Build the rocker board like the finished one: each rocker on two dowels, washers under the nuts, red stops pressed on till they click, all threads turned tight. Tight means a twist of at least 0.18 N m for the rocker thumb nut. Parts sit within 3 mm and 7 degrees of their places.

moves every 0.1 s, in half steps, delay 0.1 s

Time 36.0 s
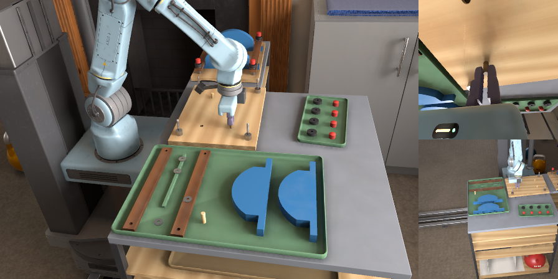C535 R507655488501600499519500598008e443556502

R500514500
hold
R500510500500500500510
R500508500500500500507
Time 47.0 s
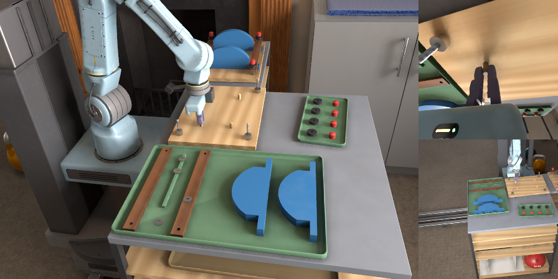C535 R485656492502600499519501598009e426551509

hold
hold
R498498500
R498486500
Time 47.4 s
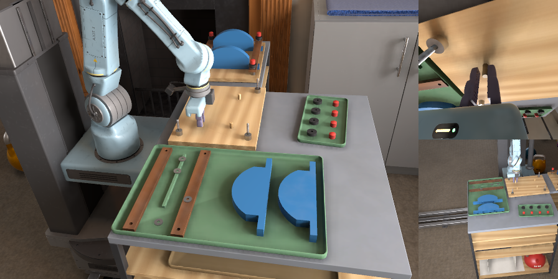C535 R485657492502600500519500598016e426551509

R500474500
R502474500
R500482498500500502500
R497492490
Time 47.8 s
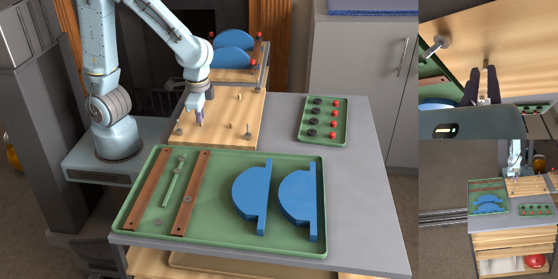C535 R485653492502600500519500598016e424551510

R496500483
R498510488
R501520496
R500524500
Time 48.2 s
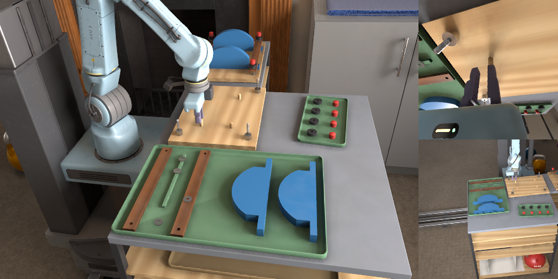C535 R484653489501600500519500598016e424551510

R500528502
R500530502500500502500
R498530500
hold
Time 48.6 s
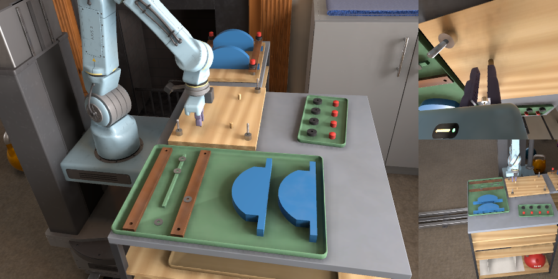C535 R485655489501600500519500598016e426551509

R498524500
hold
hold
R498506500
R500490498500502502505
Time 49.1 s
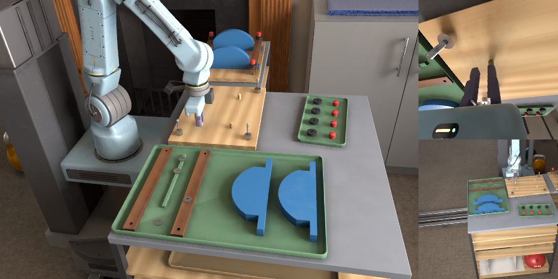C535 R485655489501600500519500598016e426551509

R508482489498510500500
R521484479498520500500
R538492459500536500500
R555498439500552500500
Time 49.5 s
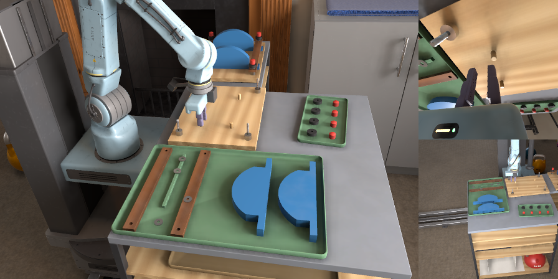C535 R488652486500600499530500595021e426551508

R565500428500562500500
R567500425500568500500e560522448
R570500423500568500500
R570500423500568500500
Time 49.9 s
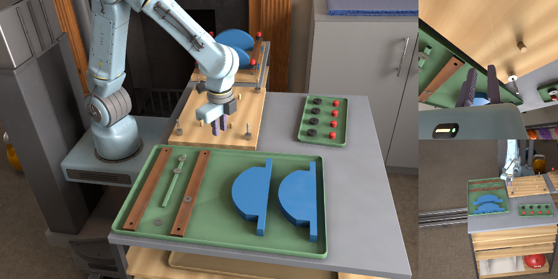C535 R502652470500600500571500571021e438555499

R570500423498568500500
R570500423498568498500
R570500423498568498500
R567500425500568500500
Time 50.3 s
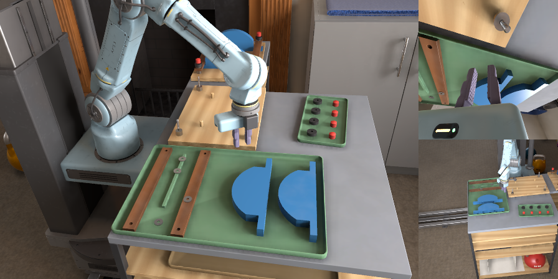C535 R517652453500600499597500526021e452562490

R560500434500562500500
R548502448498550498500
R529508466498530498500
R514516484500512500500
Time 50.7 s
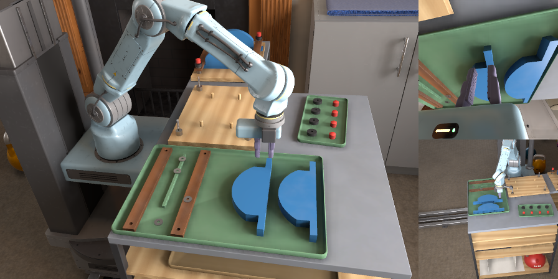C535 R529652440500600499599500484021e465572483

R505514493
hold
hold
hold
hold
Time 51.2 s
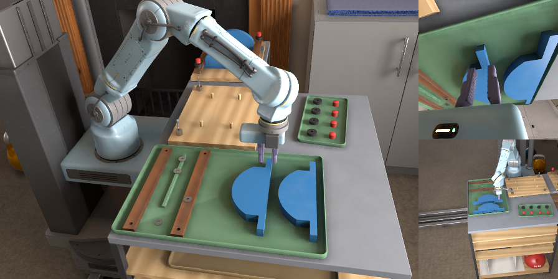C535 R530654438500600499598500481021e468574482

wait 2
R502502502
R504506503
R504512503502502500500
R502518502
R500528502
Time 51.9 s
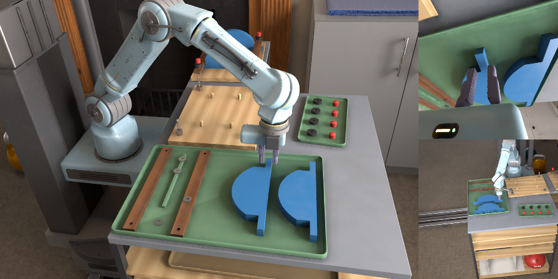C535 R531656439500600500598500480021e468575482

R498532502
R496522499
R498508500
R500502500
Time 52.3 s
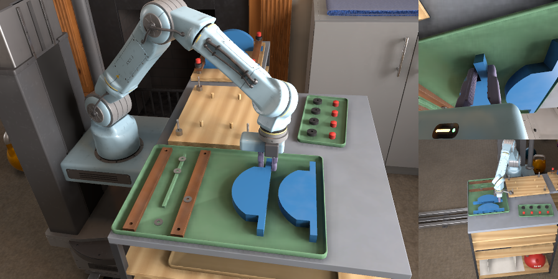C535 R531661439500600500598500480021e470576481

R500502500
R500500500500500500479
hold
R500500500
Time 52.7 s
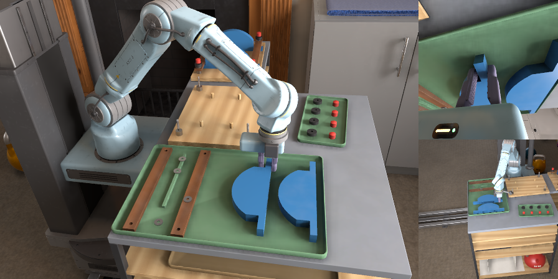C535 R531661439500600500598500480016e470576481

hold
hold
hold
hold
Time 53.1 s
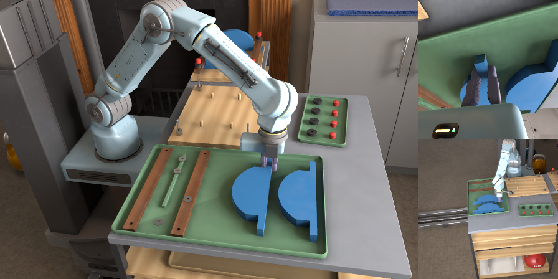C535 R531661439500600500598500480013e470576481

hold
R498480502
R495462505500498500500
R483462518496488501500
R473474533492476503500
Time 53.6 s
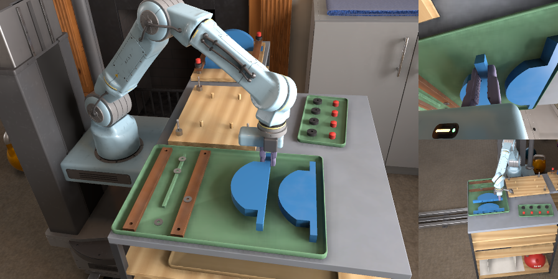C535 R530656440500600500598500482013e468575482

R458480553490464503500
R446484565489456505500
R441486570489452507500
R441488572489450508500
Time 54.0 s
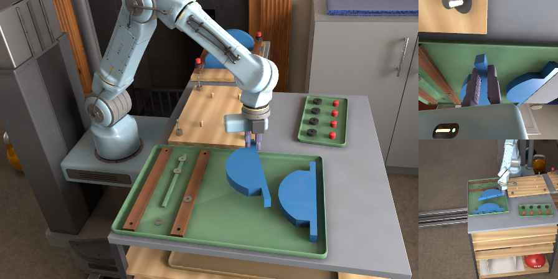C535 R520652452499600493599502511013e459566490

R439486572489450508500
R439486572488452510500
R441486572488452510500
R441486572488452510500
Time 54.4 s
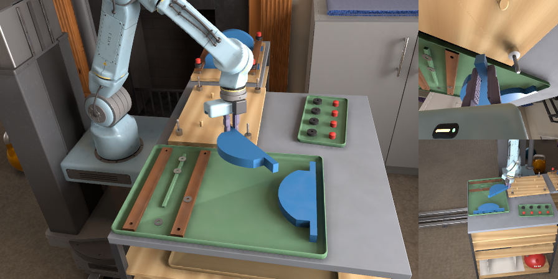C535 R506650468497599484588510547013e446557501

R439484572490452513500
R441486572490454515500
R441486572490454515500
R441486572490452515500
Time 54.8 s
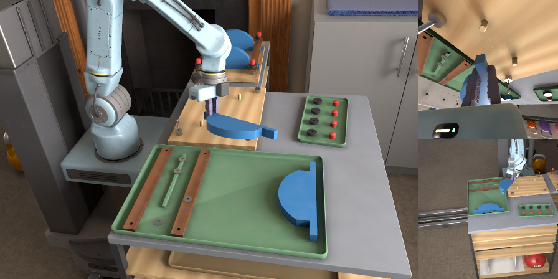C535 R493647484495597475564522574013e432552510

R442486568490452517500
R446490565492456517500
R456496552492460517500
R468506538494466515500
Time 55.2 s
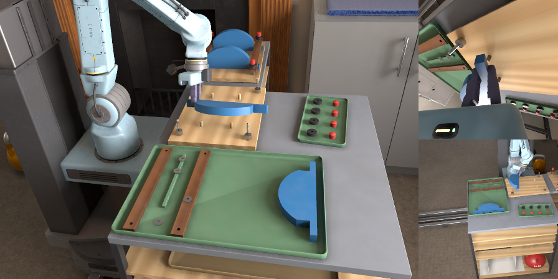C535 R481645499494594466531534589013e418550516

R476522529497480508500
R480534523498494502500
R490540515
R497536508
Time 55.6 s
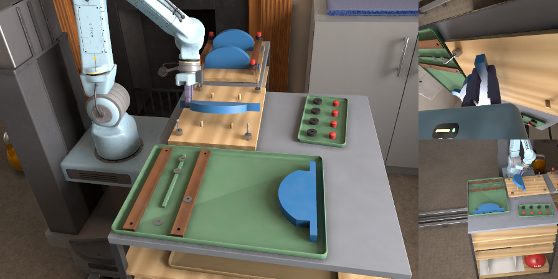C535 R476650505493592463517538591013e417550517

R497522504
hold
hold
hold
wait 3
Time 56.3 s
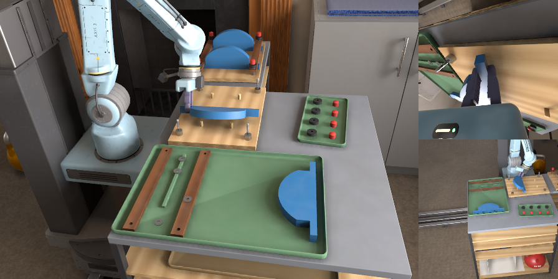C535 R475655506493593463517538591013e421550517

R500502500
R500506500
R500512500
R500516500
R500512500
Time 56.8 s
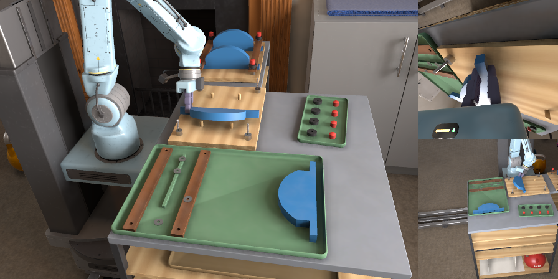C535 R475656505493593463517538591013e423550517

R502506500
hold
R500500500
hold
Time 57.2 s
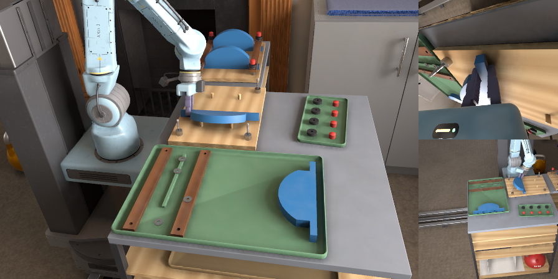C535 R476658506493593463517538591013e425551516

hold
R500500500500500500510
R500500500500500500505
hold
hold
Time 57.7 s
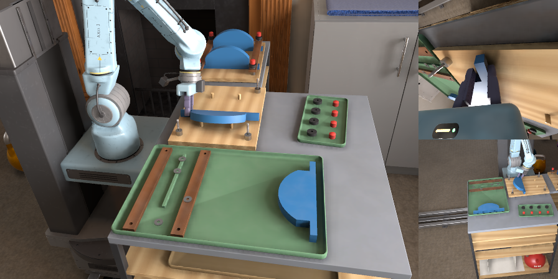C535 R476658506493593463517538591021e425551516

hold
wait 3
R501480510
R503460519502500498532
R508456511508498497500
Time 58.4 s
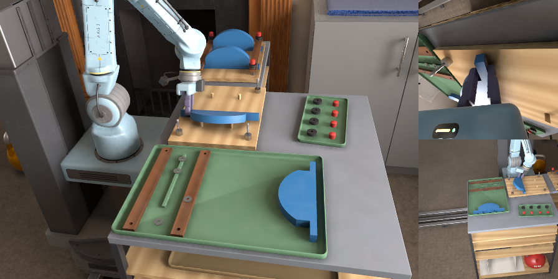C535 R476656506493593463518538591019e423550517

R512464498521500497500
R514474484535500495500
R518480472548500493500
R519482464552500491500
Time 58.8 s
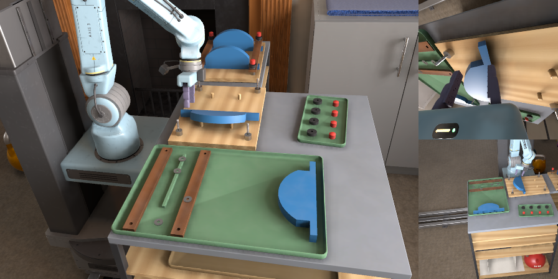C535 R478648506496597478518523596051e415550517

R522478463552500489500
R519478464552500489500
R522476463556500490500
R524474461558500488500
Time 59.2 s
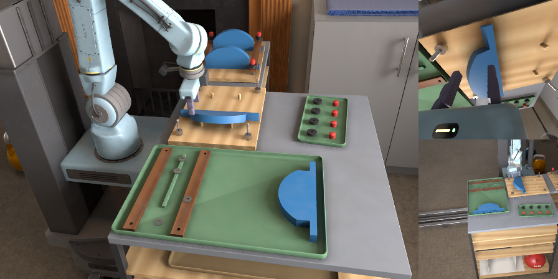C535 R482644498503599517519483597051e416550513

R524472459563500487500
R522472461565498485500
R522478463561500486500
R520490475548500489500
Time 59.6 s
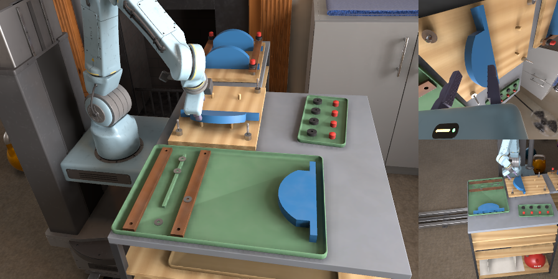C535 R487638490511580559515440578051e430552503

R514506488531500494500
R510524501514498498500
R505528509
R501516506
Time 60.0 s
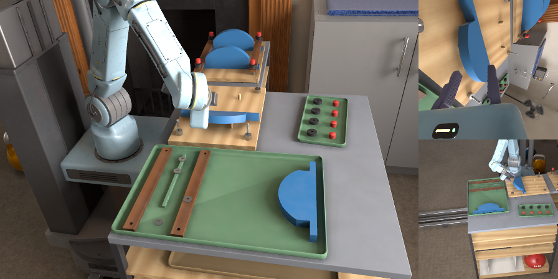C535 R491639486515562577511421561051e440557494

hold
hold
hold
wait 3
R502504502
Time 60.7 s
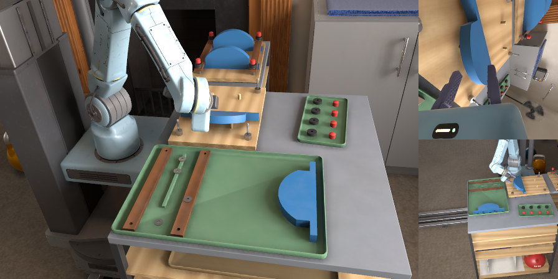C535 R491641487515562577511421561051e441557493

R503508507
R504512513498500500500
R504516517
R503518521
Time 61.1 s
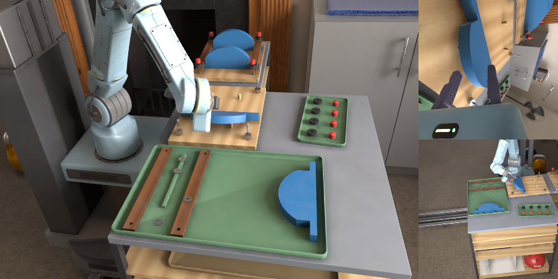C535 R491643489515562577511422561051e442557493

R503516521
R504512517
R503508508
hold
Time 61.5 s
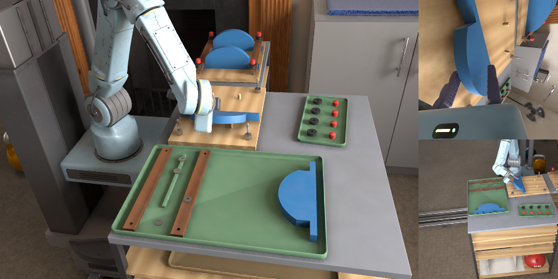C535 R492646493515562577511422561051e443557494

hold
R500500500500500500460
R500500500500500500460
R500500500500500500460
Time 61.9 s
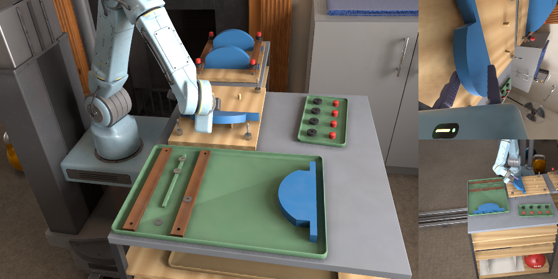C535 R492646493515562577511422561046e443557494

R500500500500500500460
hold
hold
hold
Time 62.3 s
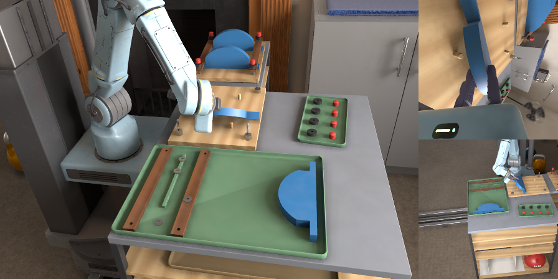C535 R492646493515562577511421561022e443557494

hold
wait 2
R500486502
R499472506496500501500
R503472519488500502500
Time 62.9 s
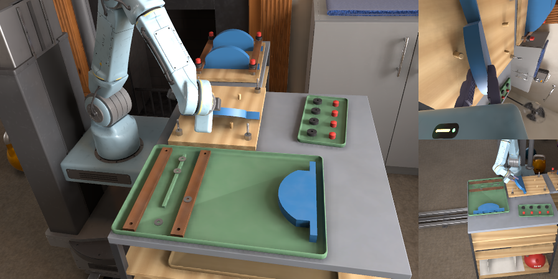C535 R492645493515562577511422561021e442557495

R507482535475500505500
R510486556461500506500
R512486568452500509500
R514486573450500511500
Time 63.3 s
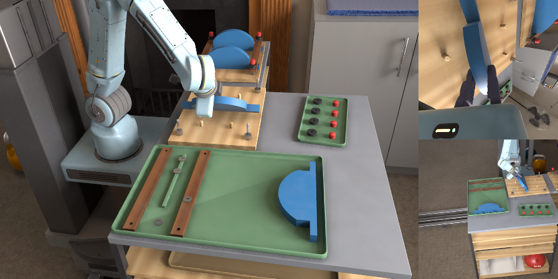C535 R494640501512576564514435575021e433553504

R514486573450500509500
R514484573450500509500
R514484571450500509500
R513484564452502509500
